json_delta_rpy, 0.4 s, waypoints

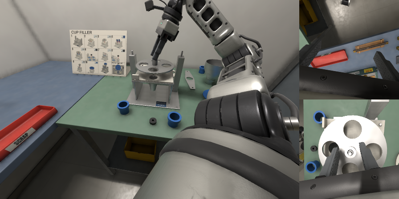R 354 -427 213, 30 29 -91, 71 -71 0, 42. L 287 184 357, 0 0 -100, 0 100 0, 110. Base. Head -51 40. Camera 93 -67 339, 48 -60 -64, -78 -62 0

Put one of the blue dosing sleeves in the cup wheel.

{"right": {"position": {"x": 6.8, "y": 43.0, "z": 27.6}, "rotation": {"roll": -1.9, "pitch": 2.0, "yaw": -13.9}, "grip": 0.62}, "left": {"position": {"x": 0.1, "y": 0.2, "z": -0.1}}}
